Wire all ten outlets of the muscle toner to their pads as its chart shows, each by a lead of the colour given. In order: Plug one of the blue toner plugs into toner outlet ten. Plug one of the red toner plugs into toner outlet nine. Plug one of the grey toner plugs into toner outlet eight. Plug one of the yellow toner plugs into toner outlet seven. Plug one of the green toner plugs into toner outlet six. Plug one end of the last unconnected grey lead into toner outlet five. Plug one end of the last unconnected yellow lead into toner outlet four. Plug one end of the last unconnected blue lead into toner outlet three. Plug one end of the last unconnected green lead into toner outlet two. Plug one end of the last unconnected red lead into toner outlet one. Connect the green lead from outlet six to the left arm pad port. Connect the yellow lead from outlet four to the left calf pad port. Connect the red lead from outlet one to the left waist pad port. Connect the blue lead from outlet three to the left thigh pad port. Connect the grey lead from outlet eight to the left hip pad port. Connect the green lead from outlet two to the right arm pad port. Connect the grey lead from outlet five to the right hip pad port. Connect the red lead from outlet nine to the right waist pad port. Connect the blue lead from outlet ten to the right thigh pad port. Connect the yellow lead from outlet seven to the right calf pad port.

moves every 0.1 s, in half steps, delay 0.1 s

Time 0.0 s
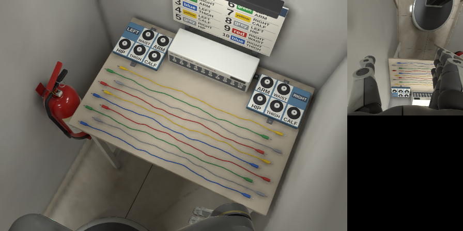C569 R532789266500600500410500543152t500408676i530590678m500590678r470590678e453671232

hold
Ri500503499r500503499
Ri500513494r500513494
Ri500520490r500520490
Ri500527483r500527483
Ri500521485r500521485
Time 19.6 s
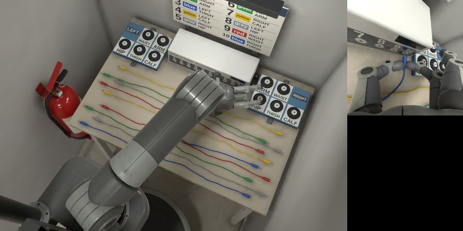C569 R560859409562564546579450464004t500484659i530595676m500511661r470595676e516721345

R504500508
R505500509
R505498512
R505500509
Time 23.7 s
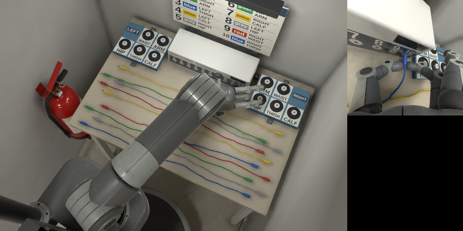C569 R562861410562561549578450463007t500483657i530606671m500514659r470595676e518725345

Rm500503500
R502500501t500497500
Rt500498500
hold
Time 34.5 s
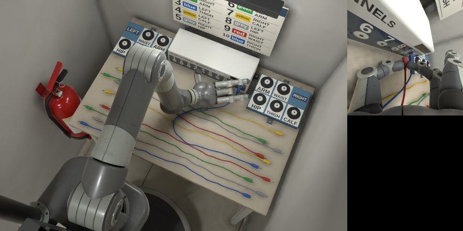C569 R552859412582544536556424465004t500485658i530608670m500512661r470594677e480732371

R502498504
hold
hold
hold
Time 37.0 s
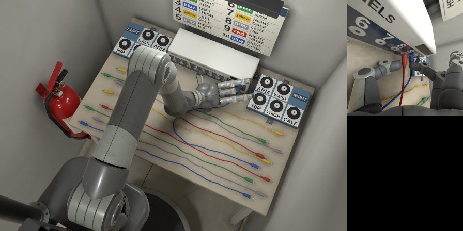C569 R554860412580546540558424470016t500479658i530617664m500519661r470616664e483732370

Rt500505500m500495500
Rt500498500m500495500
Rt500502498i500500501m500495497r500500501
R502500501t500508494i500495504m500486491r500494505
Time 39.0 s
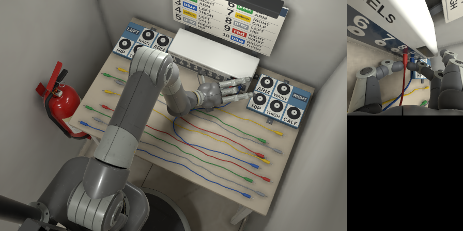C569 R555861414579546541559425472007t500484657i530597675m500513658r470605673e485732370

R502498504t500497500m500503500
hold
Rt500498500i500502499m500502500r500505497
Rr500507496
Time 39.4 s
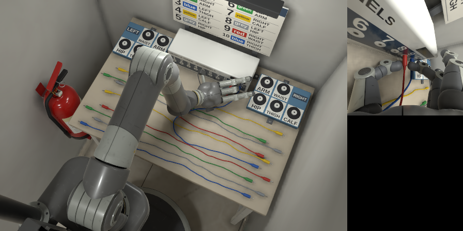C569 R555861414579546541559424472012t500481657i530597675m500516659r470598676e485732370

Rm500499500
R496496499t500500499m500499500
R491492498
R488486496502502501500
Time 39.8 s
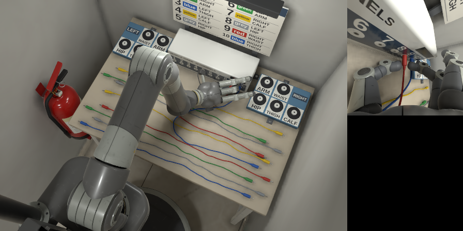C569 R555860414579546541559424472012t500480656i530599674m500516658r470605672e484732370

R486478491502504504500t500501500
R492464481504510508500t500500501i500513493m500501501r500509494
R502450473508516512500i500516490m500502501r500508495
R518446463512524517500t500499501i500516489r500513490
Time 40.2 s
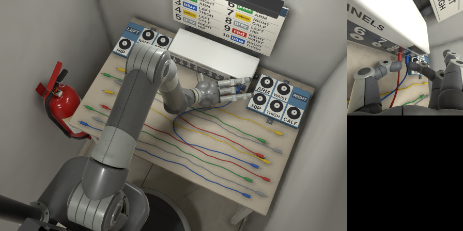C569 R553854411579549538561428466012t500481656i530606671m500516659r470609670e483725368

R531448453515534523500t500499501i500513490r500510492
R540462445517540527500i500510493m500501501r500509492
R542478439518544525500i500507495r500507494
R542496439518546522500
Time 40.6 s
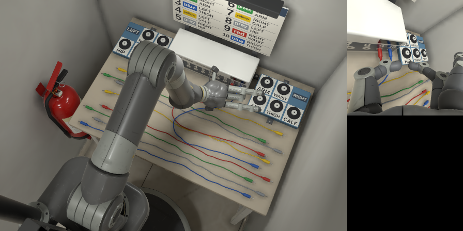C569 R560844400578559524560444442015t500480657i530623659m500518660r470621660e487710360

R542510442518548520500i500501499e532492477
R541520440517550517500e532504483
R541522438516550515500e530510488
R541520438515550510500i500503498e528514492
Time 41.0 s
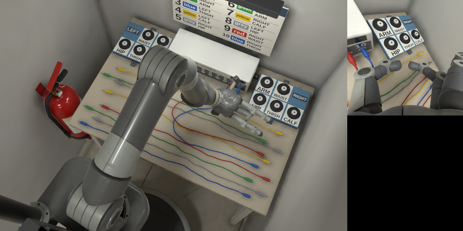C569 R569847386574568504540462416015t500480657i530623659m500518660r470625657e494708355

R539520439513552506500
R538520438512552504500i500502498
R541518438512552502500
R539518436513554497500
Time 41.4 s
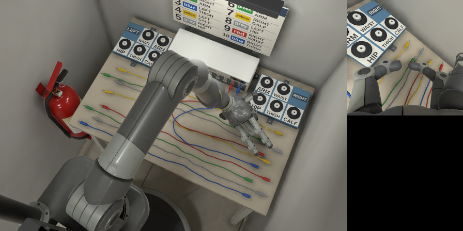C569 R577852371568572484505473404015t500480657i530625656m500518660r470625657e500712353

R538516438511552493500
R533514447508546494500
R530510454506538492500
R521506468505528494500
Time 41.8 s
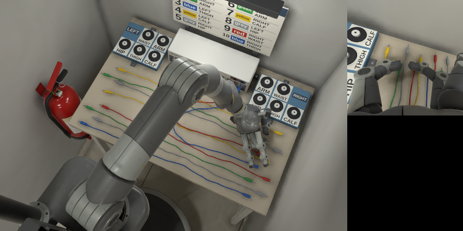C569 R586855357561571463464483408015t500480657i530625656m500518660r470625657e508720352

R512504479501518496500
R505502491500508497500
hold
hold
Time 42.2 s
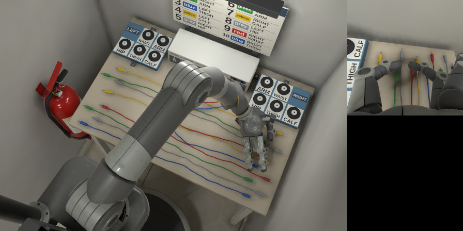C569 R588856354559570459456485411015t500480657i530625656m500518660r470625657e509722352

hold
R511510493
R523522488
R535534482500502500500
R541540482
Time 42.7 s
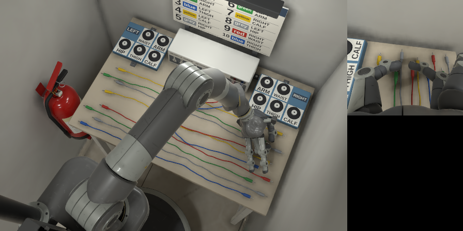C569 R590858353559570459456484411015t500480657i530625656m500518660r470625657e510724351

R530538486
R516530493502500501500
R505522497
R501514498t500504501m500496500
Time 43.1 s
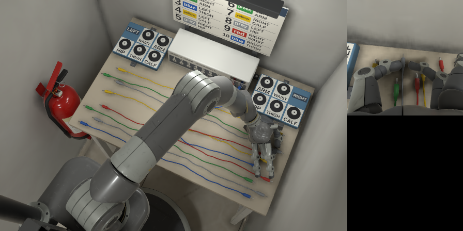C569 R596866350558570458455484412015t500480657i530625656m500518660r470625657e515733350

R500508500t500505501m500495500
R499504502t500505500m500495500
Rt500504500m500495500
Rt500504500m500495500
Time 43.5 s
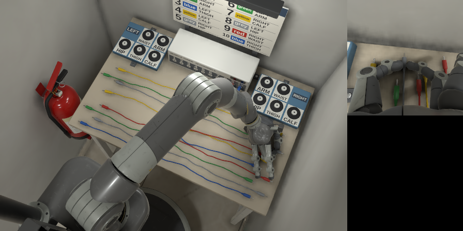C569 R597869350558570458455484412007t500483658i530625656m500514660r470625657e516735350

Rt500499500m500499500
Rt500504497i500497503m500492495r500498502
Rt500509494i500493506m500485491r500494505
Rt500513492i500493506m500480487r500493506
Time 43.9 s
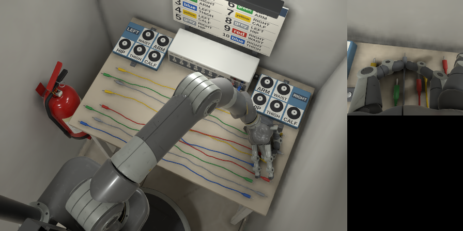C569 R596869350558570458455484412004t500484658i530625657m500512661r470625657e515735350

Rt500509494i500492506m500485491r500493506
Rt500510494i500492506m500484491r500492506
Ri500492506m500483490
Rt500511493i500492505m500482489r500492506
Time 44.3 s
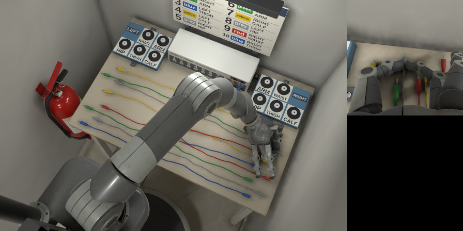C569 R596869350558570458455484412004t500484659i530615665m500512660r470619662e516735350

R502500501t500514491i500492505m500478486r500492506
R502492501t500516490i500492505m500476484
R502482501501496498500i500492505m500475483r500492506
R499464504500490500500i500493504r500492505
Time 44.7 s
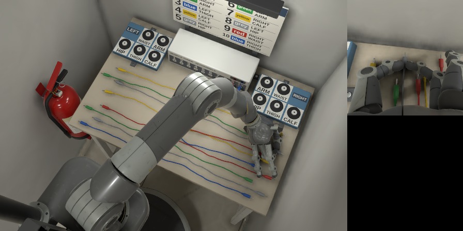C569 R596868350557570458455484412004t500484659i530605671m500511661r470615665e516734350

R496446507497484503500t500515490i500496502m500477485r500492505
R493428515495472506500t500513492i500497501m500480488r500494504e489422478
R488420524494462508500t500512493i500498501m500482489r500493504e483410473
R483422530491454508500t500513492i500498501m500480488r500496502e471412479
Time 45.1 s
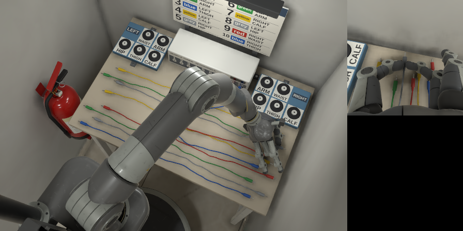C569 R596854353562571467472480406004t500484659i530598675m500511661r470604672e512717346

R472432537489450507500t500515491i500497501m500478486r500499500e466424482
R465452543489450504500t500516490i500498500m500476484r500499500
R459470547487448500500t500517489i500499500m500475482r500497501
R451488550485448496500i500499500r500496502
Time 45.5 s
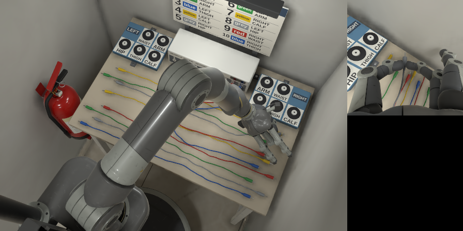C569 R589841362569572486510472405004t500485659i530595676m500511661r470600674e504703344

R444498555485450493500r500496502
R438504560486450491500e484496510
R434506562486450489500e486502514
R431510562484452485500e477512528
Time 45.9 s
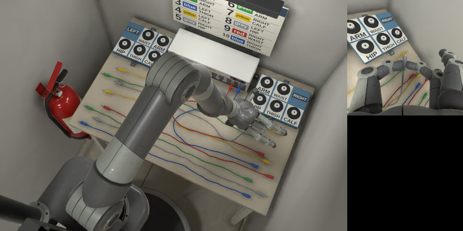C569 R578840373573568504540461417004t500485659i530594676m500511661r470597676e500701346

R427516567484454482500e472524537
R424524567484458479500
R423526563484460479500
R422526563485462477500
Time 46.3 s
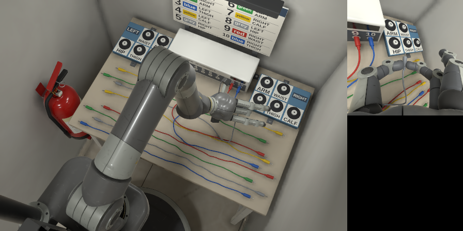C569 R562844388577559522560445442004t500485659i530594676m500511661r470596676e494706354

R427526561486466479500
R436528556488472480500
R450530549491480482500
R469536542495486488500
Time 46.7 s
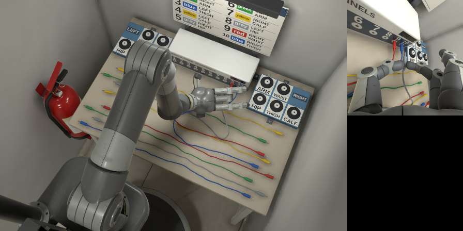C569 R546849402578550537562430465004t500485659i530594676m500511661r470596676e483717365

R485536534496492492500
R501530524t500515490m500477484r500498500e504536511
R506522518500498500500t500512492i500499501m500482488r500498501
R507514511t500509494i500498501m500485491r500497501
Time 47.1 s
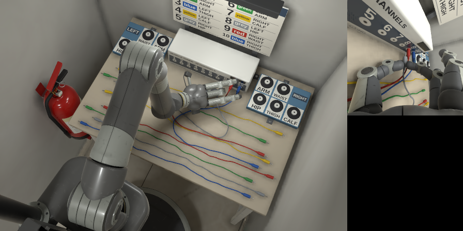C569 R542857410579546540559424471004t500485659i530594676m500511661r470595676e479727370

R502508507m500487492
R502502504i500500499r500499500
Rt500508495i500501499r500501499
hold
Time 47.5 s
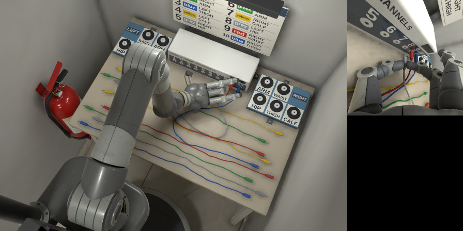C569 R543859412579546541559424472004t500485659i530592677m500512661r470592677e480729371

hold
R502500504499502502500
R504500508496504502500
R505500512493506502500
